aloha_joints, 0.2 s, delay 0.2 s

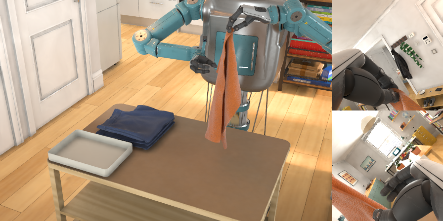R joints 62 40 -92 132 142 67 5, 445 -8 1178, 45 89 8, 89 -45 0, 25, tips 15 27 124, 21 67 125, 4 67 125. L joints 85 46 -50 98 108 -46 -6, 514 86 1369, 19 -67 -72, -46 59 -67, 0, tips 14 -39 126, 21 -52 126, 3 -50 126. Torso joints 398. Base. Camera 1956 509 1829, -80 -38 -47, -43 90 0
[1.485, 0.801, -0.879, 1.711, 1.893, -0.803, -0.100, 0.00, 0.014, -0.039, 0.126, 0.021, -0.052, 0.126, 0.003, -0.050, 0.126, 1.073, 0.697, -1.607, 2.306, 2.486, 1.161, 0.080, 0.26, 0.015, 0.027, 0.124, 0.021, 0.067, 0.125, 0.004, 0.067, 0.125, 0.398, 0.000, 0.000, 0.000]

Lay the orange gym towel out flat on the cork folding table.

[1.485, 0.801, -0.878, 1.711, 1.893, -0.803, -0.100, 0.00, 0.016, -0.058, 0.119, 0.020, -0.039, 0.121, 0.004, -0.045, 0.123, 1.081, 0.636, -1.596, 2.267, 2.509, 1.174, 0.060, 0.26, 0.015, 0.027, 0.124, 0.021, 0.067, 0.125, 0.004, 0.067, 0.125, 0.398, 0.000, 0.000, 0.000]
